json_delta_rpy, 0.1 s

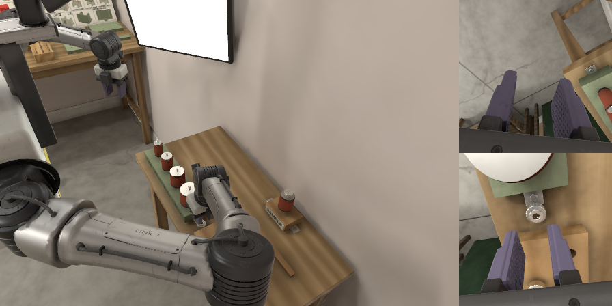R 409 -192 73, 0 18 -98, 100 0 0, 28. L 351 350 190, 0 0 -100, 70 -72 0, 39. Base. Camera 131 -699 842, 42 61 -67, 85 -53 6

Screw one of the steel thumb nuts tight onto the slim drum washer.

{"right": {"position": {"x": -0.1, "y": 1.4, "z": -3.2}}}
